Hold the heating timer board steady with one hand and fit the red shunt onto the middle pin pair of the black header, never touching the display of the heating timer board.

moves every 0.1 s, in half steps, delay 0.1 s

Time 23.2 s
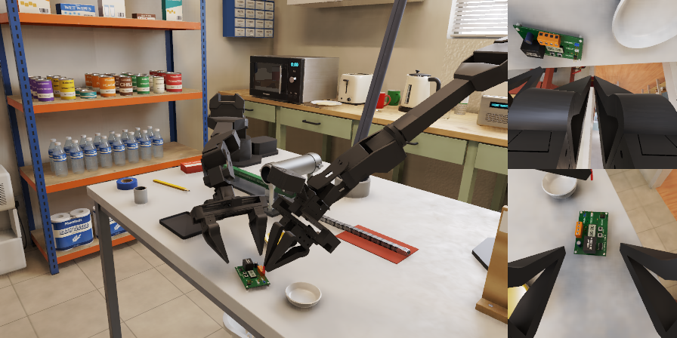C518 R499599411527572437408499460066 L506590394435570470542501409003

R510476485491498500496
hold
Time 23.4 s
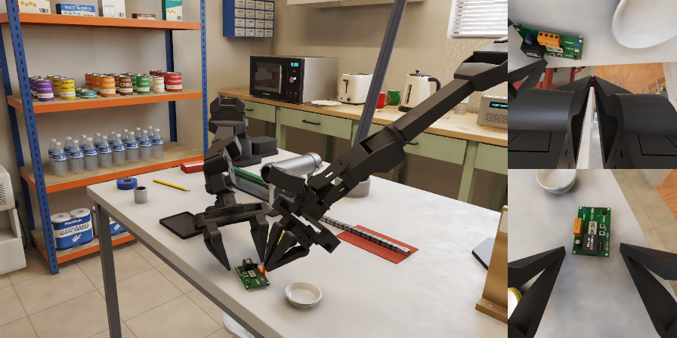C518 R499601411527572437408499460066 L506590394435570470542501409003

hold
R507464490494498499496
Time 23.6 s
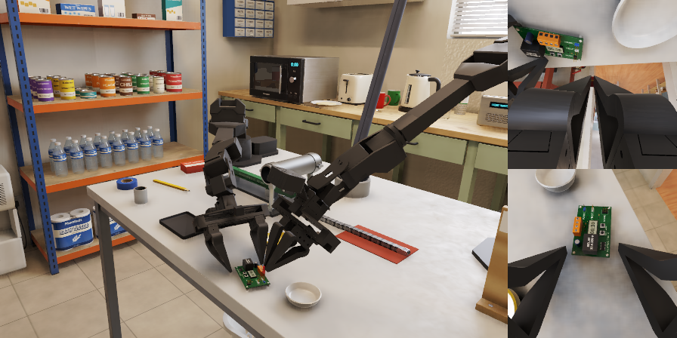C518 R499601411527572436408499460062 L506590394435570470542501409003

hold
R507466490494500499496
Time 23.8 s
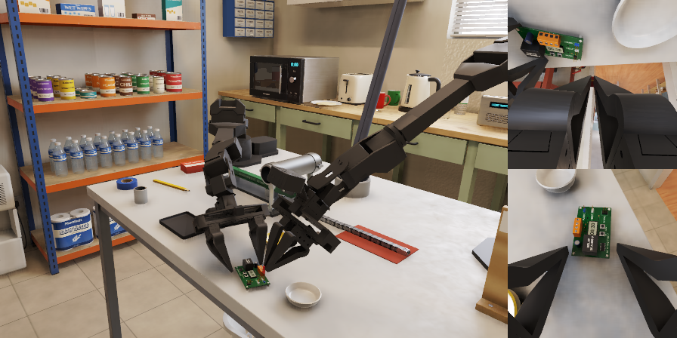C518 R499601410527572436409499459058 L506590394435570470542501409003

hold
R506466489492500498496
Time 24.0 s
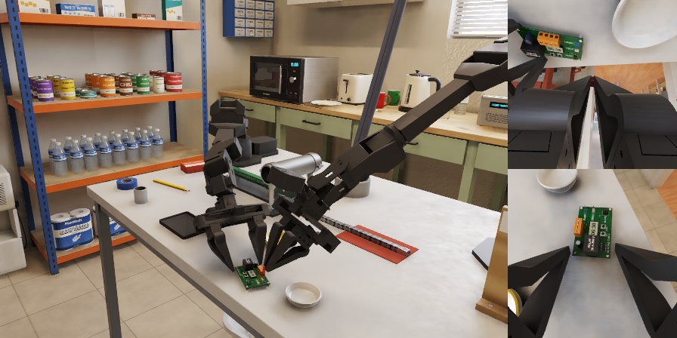C518 R499601411527572437409499459054 L506590394435570470542501409003

hold
R506466489491500500496
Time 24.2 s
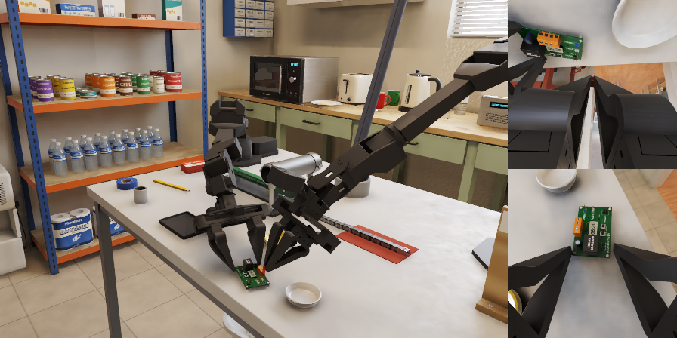C518 R499601410527572436409499460050 L506590394435570470542501409003

hold
R504468493493498501496
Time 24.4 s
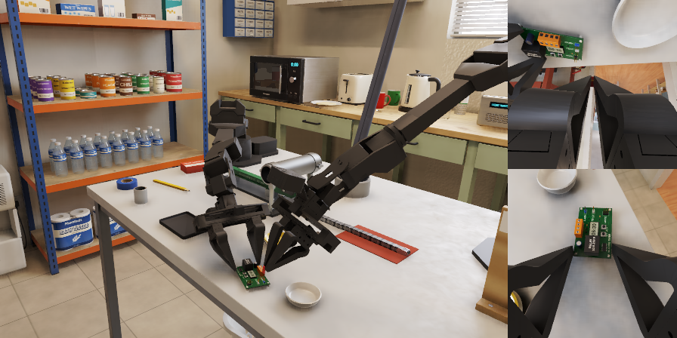C518 R499601410527572436408499460046 L506590394435570470542501409003

hold
R506468494496498500496
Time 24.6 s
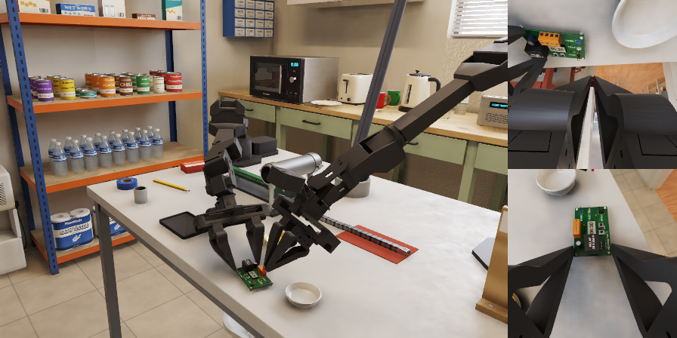C518 R499601410527572436409498460045 L506590394435570470542501409003

hold
R506468494494500499496
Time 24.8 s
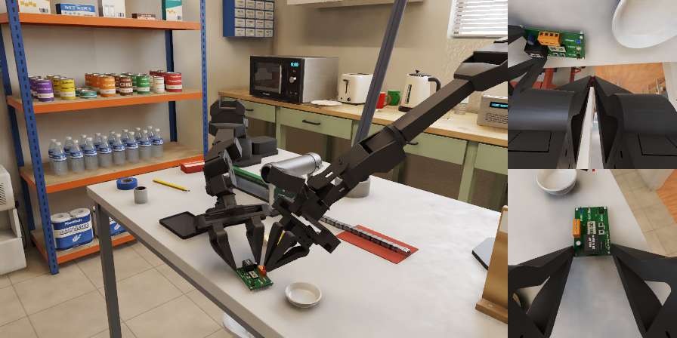C518 R500601410527572436409498459045 L506590394435570470542501409003

hold
hold
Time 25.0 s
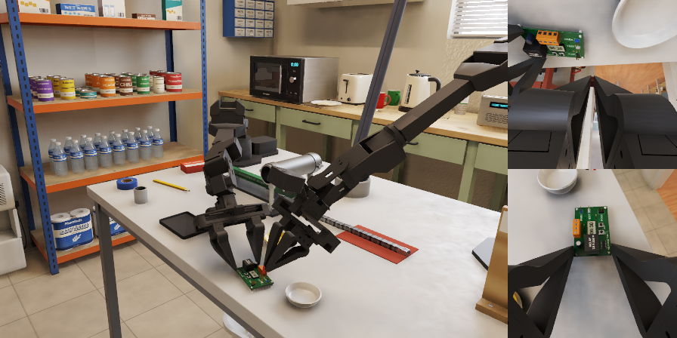C518 R500601410527572436409498459044 L506590394435570470542501409003

hold
L480490507496504507500
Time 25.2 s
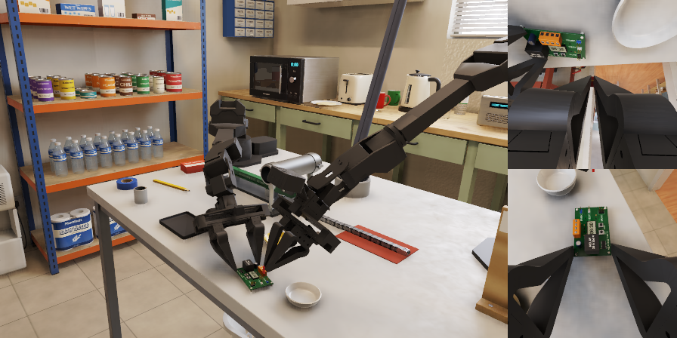C518 R500601410527571435408499460044 L506590394435570470542501409003

L471498521494506511500
L463506528491508513500
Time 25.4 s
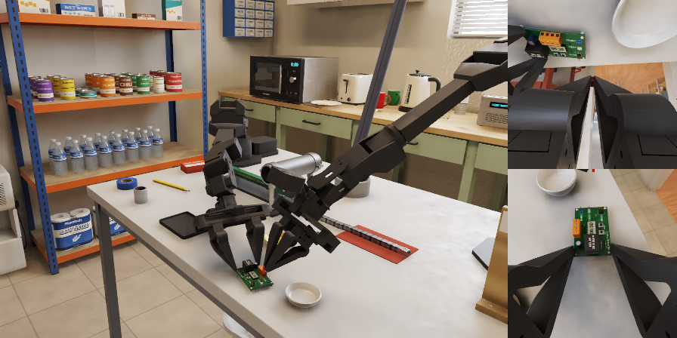C518 R500601410527571435408499460044 L506590394434569470542501409003

L460508533488510514500
L463504526489510512500
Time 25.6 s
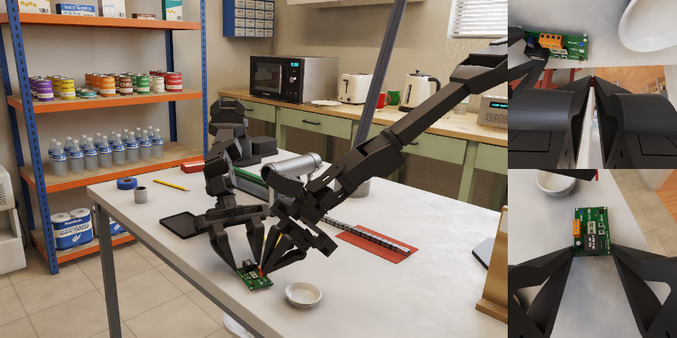C518 R500601410527571435408499460044 L504593396432567469542501409003

L469498515
hold
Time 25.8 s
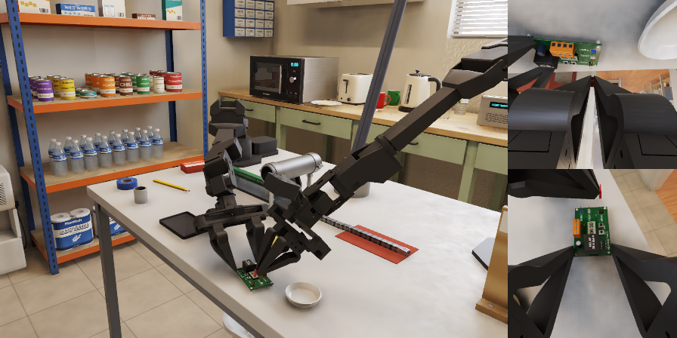C518 R500601410527571435408499460044 L502595398430565469540499408003

hold
hold
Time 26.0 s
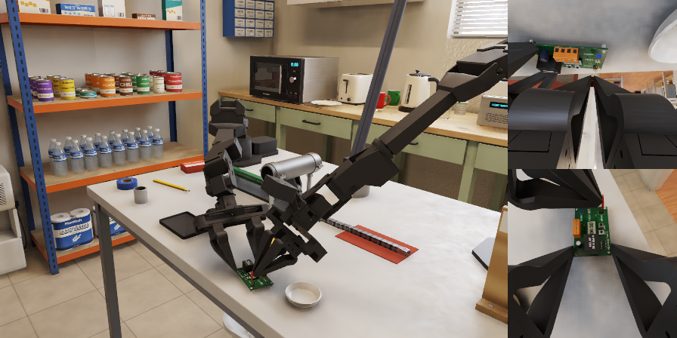C518 R500601410527571435408499460044 L502596398430564469539498408003

hold
L486480504501500503500
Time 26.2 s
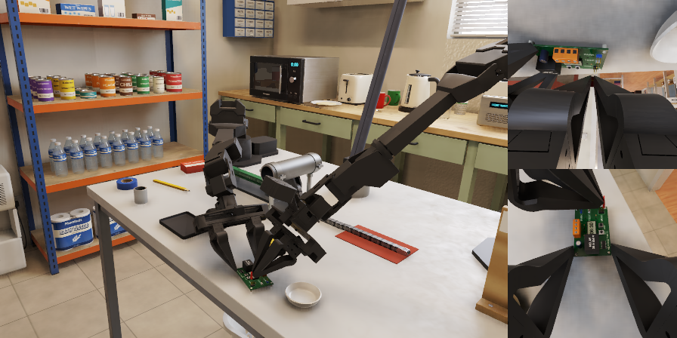C518 R500601410527571435408499460044 L501596398430564469538498408003

L487480502502498501500
L490480502503496499500
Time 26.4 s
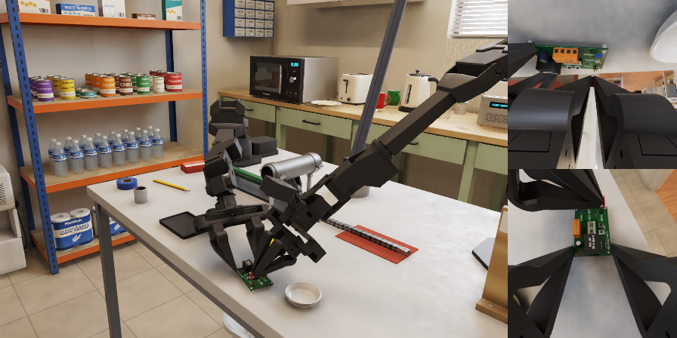C518 R500601410527571435408499460044 L502596398431565469538498408003

L490480502503494499500
L490480502503494499500
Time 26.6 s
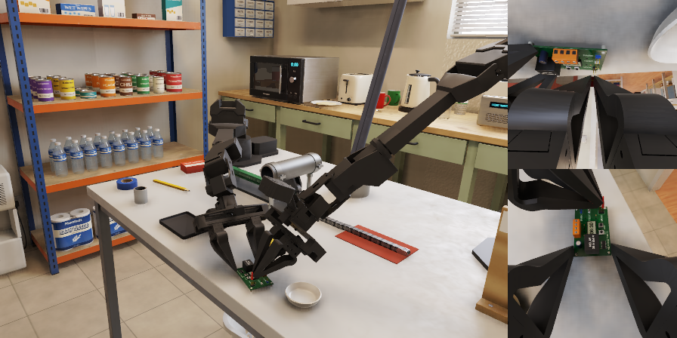C518 R500601410527571435408499460044 L502596398432567469540497408003

L489480503503494499500
L487482502503496499500
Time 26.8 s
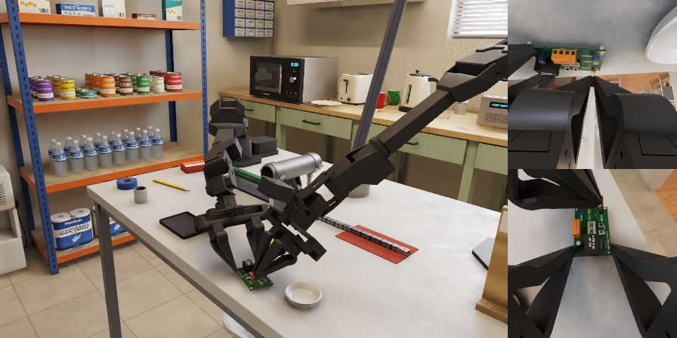C518 R500601410527571435408499460044 L502596398434568468541497409003

hold
L487482502
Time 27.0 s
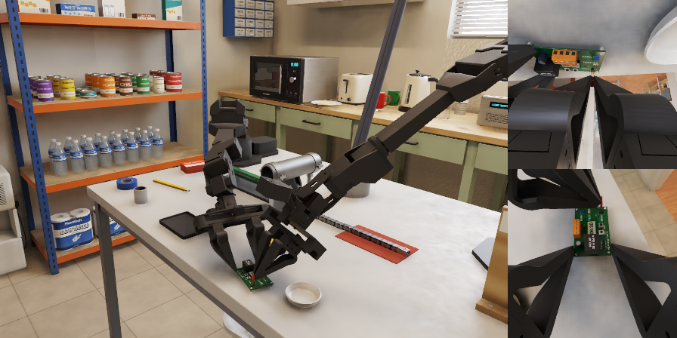C518 R500601410527571435408499460044 L502596398435569468542497409003

hold
hold
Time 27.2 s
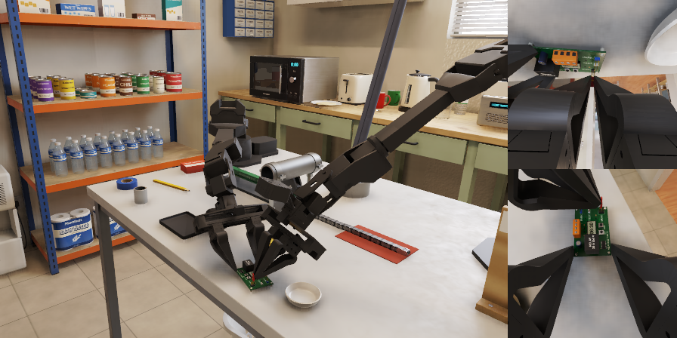C518 R500601410527571435408499460044 L502596398436570468542498409003

L486480501499500506500
hold
hold
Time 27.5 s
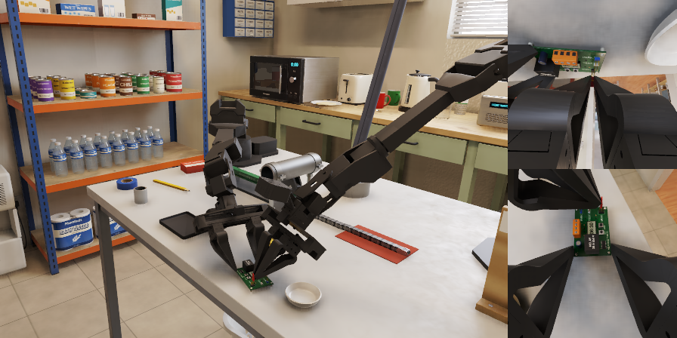C518 R500601410527571435408499460044 L502596398435569468542498409003

L486482501
hold
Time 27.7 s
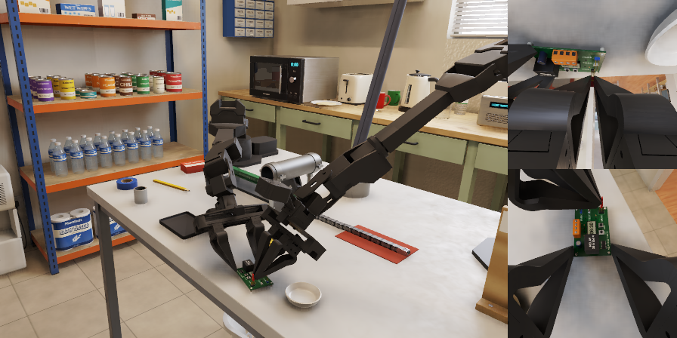C518 R500601410527571435408499460044 L502596398435569468542497409003

hold
hold
hold
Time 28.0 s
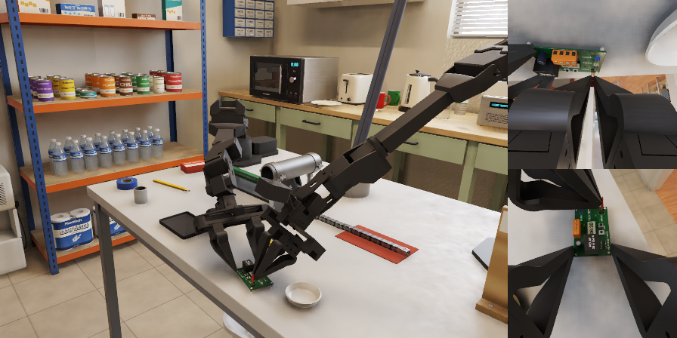C518 R500601410527571435408499460044 L502597398435569468542497409003

L488482501497500505500
hold
L488484501
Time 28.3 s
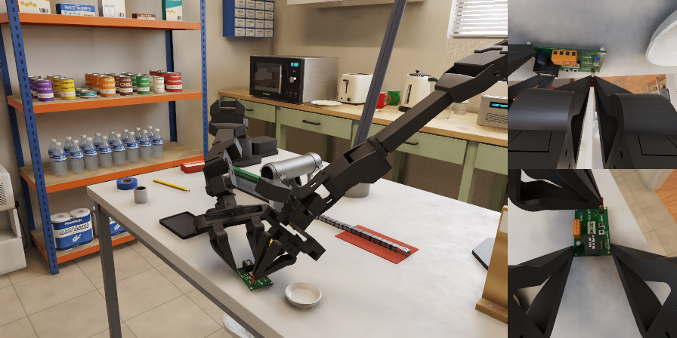C518 R499601410527571435408499460044 L502596398435569467542497409003

L488484501500500504500
L488486501
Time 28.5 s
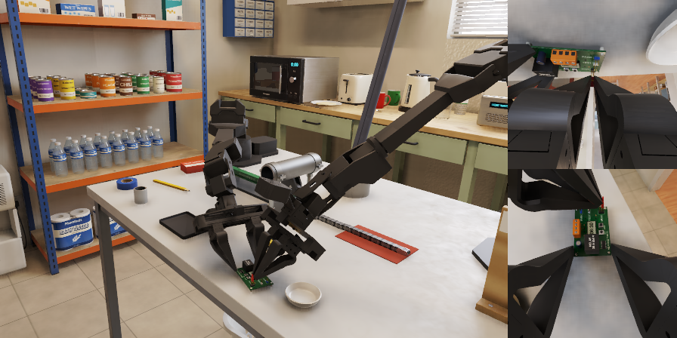C518 R499601410527571435408499460044 L502597398435569467542497409003

hold
hold
hold
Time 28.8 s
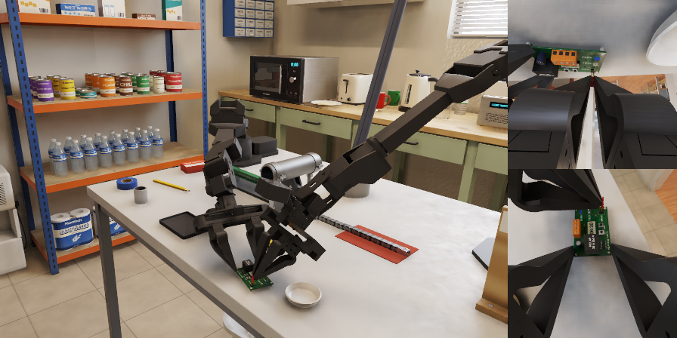C518 R499601410527571435408499460044 L502597398435569467543497410003

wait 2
L491488500
L494492499499500502500
L496492500
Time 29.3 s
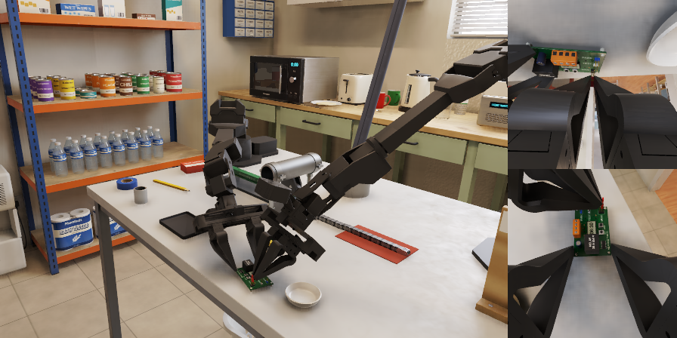C518 R499601410527571435408499460044 L502597398435569467543497410003

L496494500
hold
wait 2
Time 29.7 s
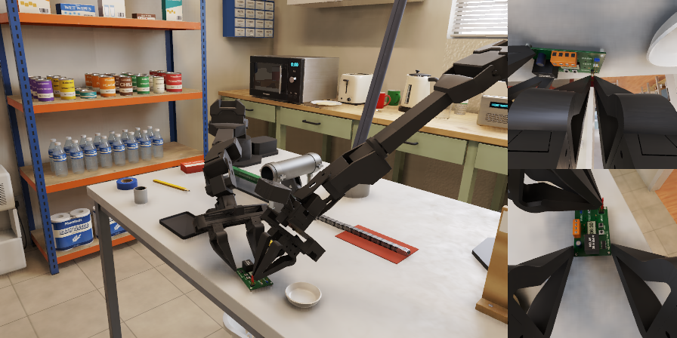C518 R499601410527571435408499460044 L502597398435569467542497410003

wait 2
L499498502500500500500
L502504501
L504508502501500498500
L504512502
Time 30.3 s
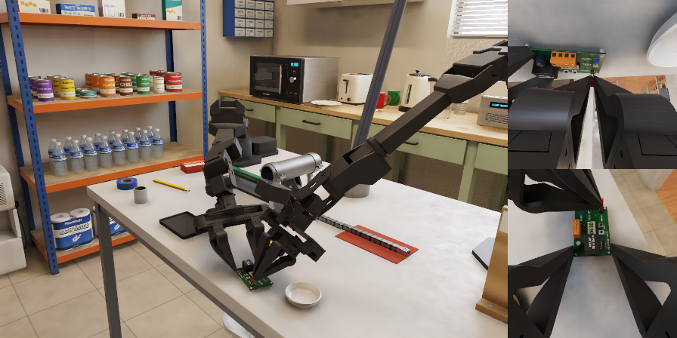C518 R499601410527571435408499460044 L502597398435569467542497410003

L504514502502500496500
L504516502
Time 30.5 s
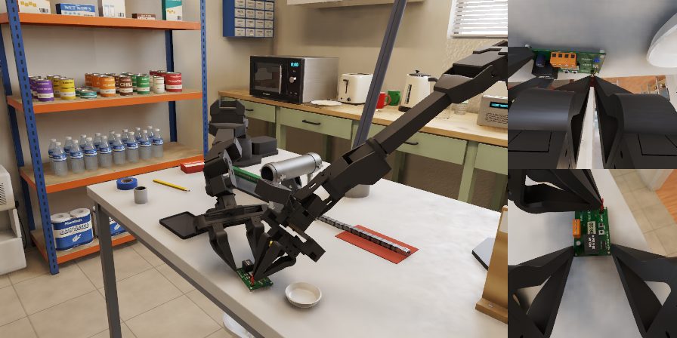C518 R499601410527571435408499460044 L502597398435569467542497409003

hold
hold
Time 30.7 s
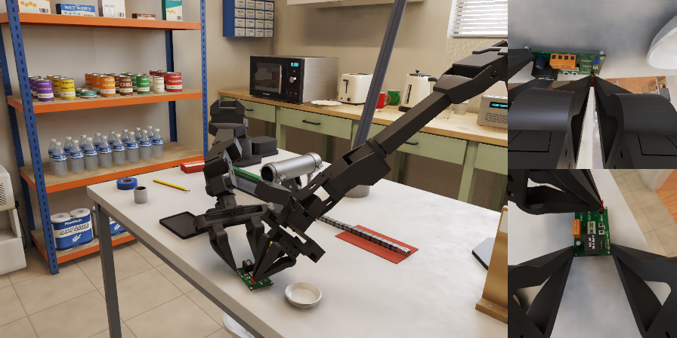C518 R499601410527571435408499460044 L502598398436569467542497409003

L504512502
hold
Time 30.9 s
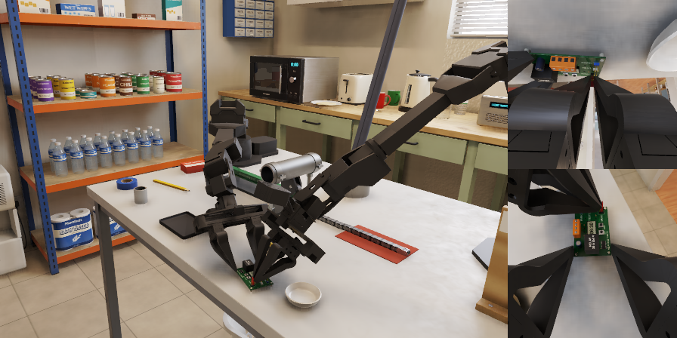C518 R500601410527571435408499460044 L502598398436569467542497409003

hold
L504512502500500496500
L505518503
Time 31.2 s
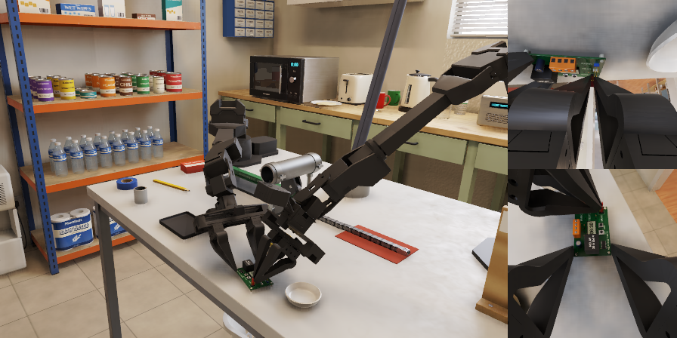C518 R500601410527571435408499460044 L502598398436570467542497409003

hold
hold
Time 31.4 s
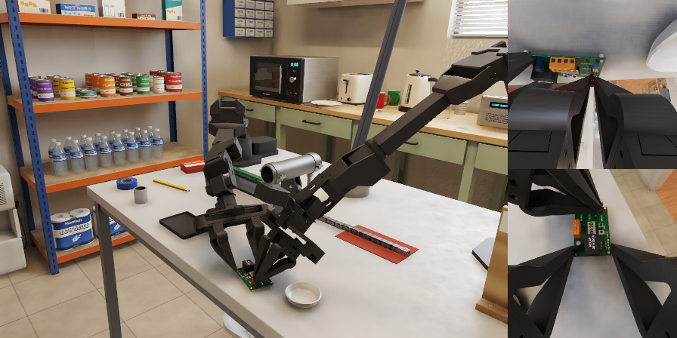C518 R500601410527571435408499460044 L502598398436570467542496409003

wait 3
L501498503502498501500
L495480502502498505500
L490468502501498507500
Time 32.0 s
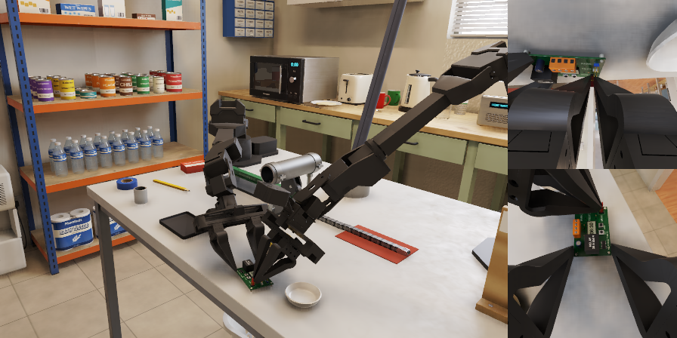C518 R500601410527571435408499460044 L502598398436570467542496409003

L487460502500500509500
hold
L487460502500500509500
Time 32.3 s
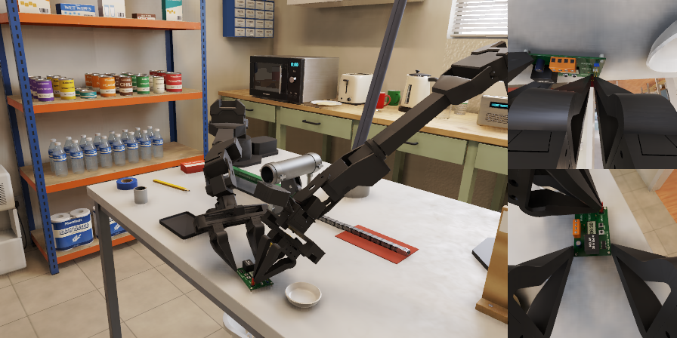C518 R500601410527571435408499460044 L502598398436570467543496410003

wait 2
L487460502500500509510
hold
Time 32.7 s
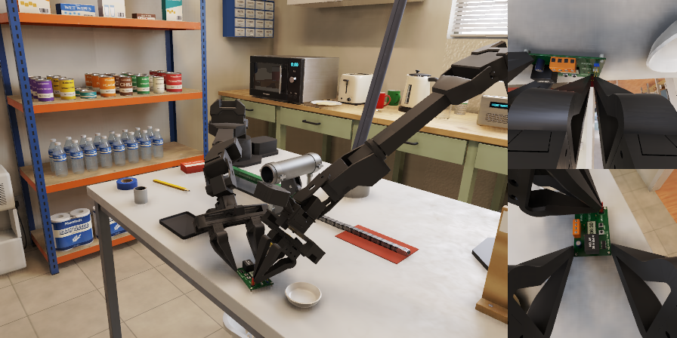C518 R500601410527571435408499460044 L502598398436570467543496410007

hold
hold
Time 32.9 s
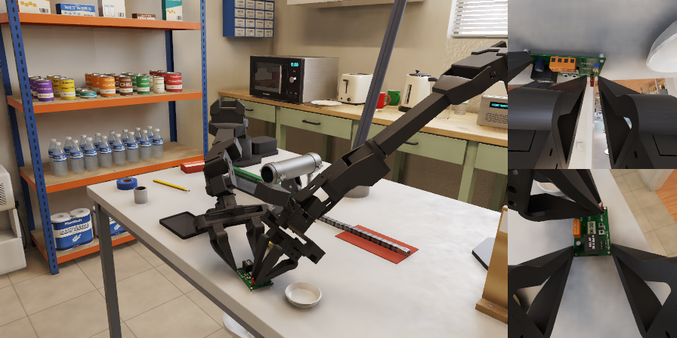C518 R500601410527571435408499460044 L502598398436570467543497410013

R505468496496498500518
hold
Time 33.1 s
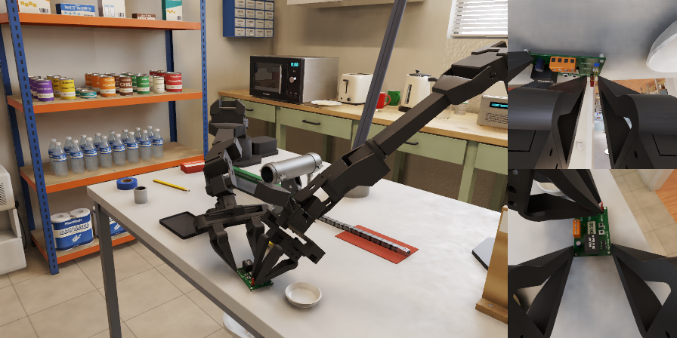C518 R500601410527571435409499460049 L502598398436570467543497410013

hold
hold
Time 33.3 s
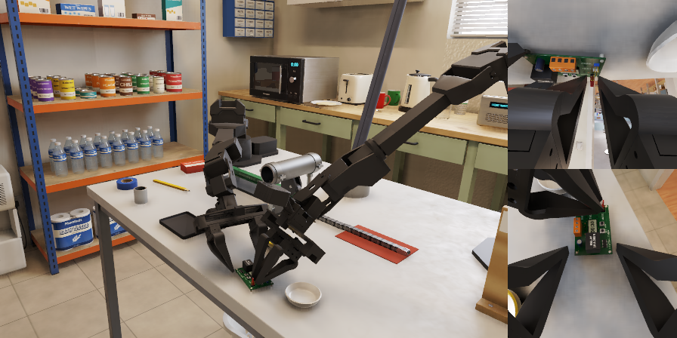C518 R500601410528572436409499459062 L502598398436570467543497410013

hold
L487460502
L489452503
L493440505
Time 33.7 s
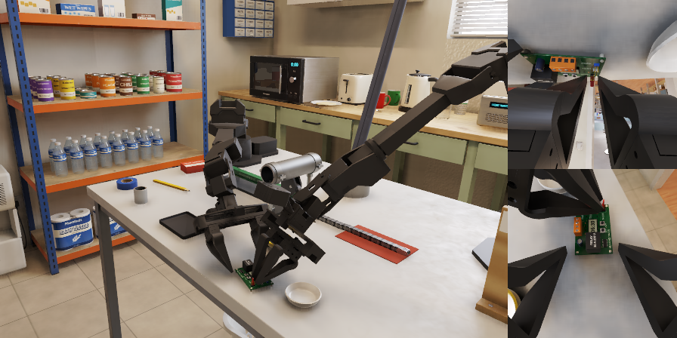C518 R500601410528572436409499459062 L502598398436570467543497410013

R503458495 L502420508
R501446498 L514400512
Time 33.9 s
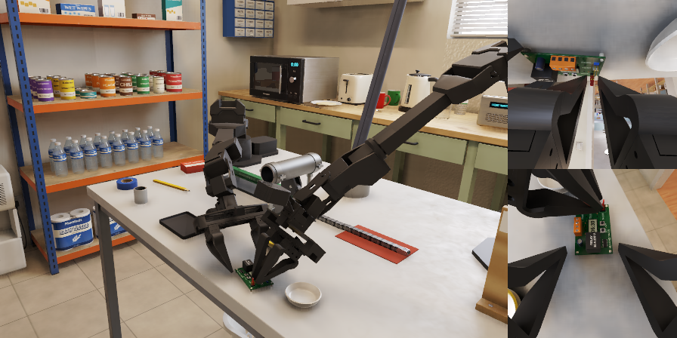C518 R500601410528572436409499459062 L502597398436570467543497410013

R498424508 L532390517
R492396519 L548386521
